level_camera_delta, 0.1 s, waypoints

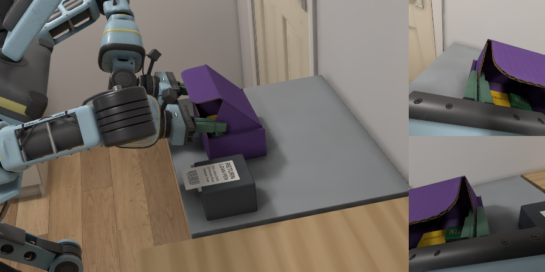R -44 754 1306, 95 24 19, 19 1 -98, 3. L -83 754 1497, 95 24 21, 22 -2 -98, 3. Base. Camera 854, -6 51 86, 99 11 0

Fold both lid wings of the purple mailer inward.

R500500500500500500502 L500500500500499500519 B500500500
